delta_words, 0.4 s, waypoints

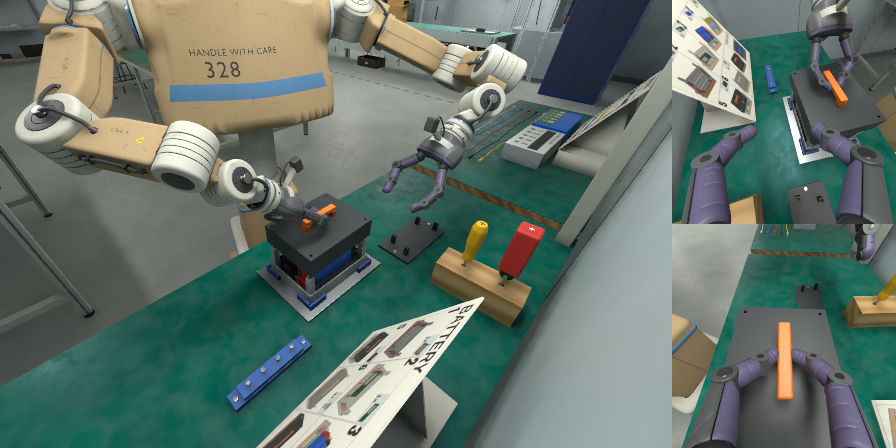R -33 398 524, 55 64 53, 70 0 -72, 9, tips 0 -12 145, 0 13 146. L 139 336 506, -64 64 -43, -56 0 83, 62, tips 0 40 146, 0 -39 146. Base. Camera 578, 1 63 78, 100 -2 0

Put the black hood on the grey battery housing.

R left 1 down 8 tipaway 0 close 9t500526485i500460473 L left 1 open 1t500500500i500500500 B500500500
